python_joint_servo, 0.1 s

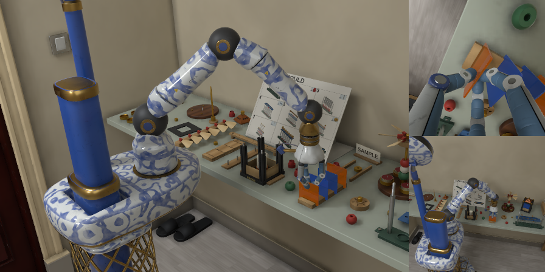R joints 42 42 -7 96 7 43 -53, 398 -361 75, 0 0 -100, 100 1 0, 0, tips 0 -8 146, 5 5 145, -6 5 145. Torso joints 532. Base. Camera -661 -1226 891, 55 72 -42, 77 -63 -8
arm.servo_j([0.729, 0.726, -0.122, 1.681, 0.118, 0.743, -0.919])
arm.gripper.move(0.000)
arm.move_thumb(0.000, -0.008, 0.146)
arm.move_index(0.005, 0.005, 0.145)
arm.move_middle(-0.006, 0.005, 0.145)
torso.move(0.532)
base.move(0.000, 0.000, 0.000)

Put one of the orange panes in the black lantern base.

arm.servo_j([0.729, 0.720, -0.123, 1.682, 0.118, 0.747, -0.919])
arm.gripper.move(0.017)
arm.move_thumb(0.000, 0.013, 0.133)
arm.move_index(-0.015, -0.011, 0.128)
arm.move_middle(0.015, -0.010, 0.128)
